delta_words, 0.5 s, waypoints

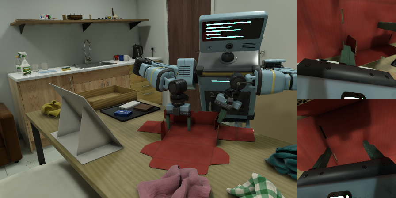R 125 460 1086, 0 100 -1, 93 0 -38, 94. L 325 427 1065, -32 94 12, -77 -34 54, 0. Base. Camera 475, -2 27 96, 100 6 0

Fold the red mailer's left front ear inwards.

R left 1 down 12 away 3 tipaway 1 open 1 L left 30 down 1 away 36 tipaway 4 ccw 13 tipright 1 B500500500
